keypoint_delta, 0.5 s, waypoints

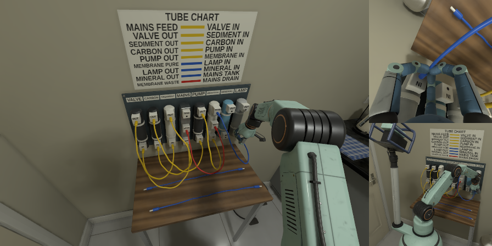R 340 581 621, -5 96 28, -97 2 -23, 0, tips 0 -11 133, 3 4 133, -6 6 132. Base. Head -8 36. Camera 1547, 0 59 81, 100 0 0

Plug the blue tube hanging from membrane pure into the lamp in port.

R500499496522500505478500495t500489500i516507499m488505500 B500500500 E500500
